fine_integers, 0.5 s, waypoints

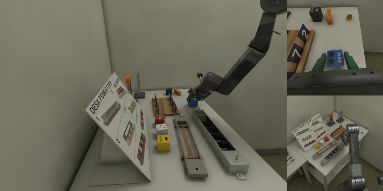R 641 -320 49, 34 -62 -71, -87 -49 0, 53. Base. Camera 628 550 418, 34 -86 -37, -94 -34 -6
64106,-32018,4851,22379,-13117,9213,5324,0,0,0

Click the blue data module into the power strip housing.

64017,-31998,5644,22385,-13108,9213,2973,0,0,0
